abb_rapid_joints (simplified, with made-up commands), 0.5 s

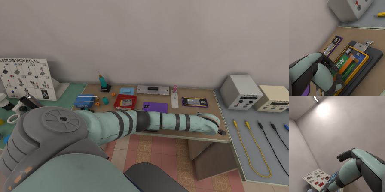R joints -35 14 -3 112 43 52 19, 297 -394 159, 100 5 8, 2 -93 36, 81, tips 13 -10 103, 18 89 104, 3 90 105. L joints 47 8 -54 71 34 -103 118, 515 21 28, 0 0 -100, -91 -42 0, 1, tips 15 -28 90, 15 -48 92, 6 -36 56. Torso joints 283. Base. Head 37 45. Camera 99 47 658, 50 42 -76, 60 -80 -5
T_ROB_R: MoveAbsJ [-34.8,13.7,-2.8,112.2,42.8,52.1,19.0], v10, fine, tool0;
T_ROB_R: g_MoveTo 80.6;
T_ROB_R: Set_thumb [12.6,-10.3,103.3];
T_ROB_R: Set_index [17.8,89.0,104.3];
T_ROB_R: Set_middle [3.4,89.6,105.3];
T_ROB_L: MoveAbsJ [46.7,8.1,-54.2,71.5,33.6,-102.9,117.6], v10, fine, tool0;
T_ROB_L: g_MoveTo 1.1;
T_ROB_L: Set_thumb [14.5,-28.4,90.4];
T_ROB_L: Set_index [15.3,-47.8,91.9];
T_ROB_L: Set_middle [5.7,-36.5,55.5];
Set_torso [283.3];
Set_base [0.0,0.0,0.0];
Set_head [37.0,45.5];

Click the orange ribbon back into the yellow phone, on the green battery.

T_ROB_R: MoveAbsJ [-34.8,13.8,-2.9,112.1,42.8,52.2,19.0], v10, fine, tool0;
T_ROB_L: MoveAbsJ [46.7,7.9,-55.2,69.9,32.5,-100.4,117.1], v20, fine, tool0;
T_ROB_L: g_MoveTo 0.4;
T_ROB_L: Set_thumb [15.6,-31.8,89.1];
T_ROB_L: Set_index [16.4,-43.9,90.4];
T_ROB_L: Set_middle [5.7,-36.5,55.4];
Set_base [-0.1,0.1,0.0];
Set_head [36.9,45.5];
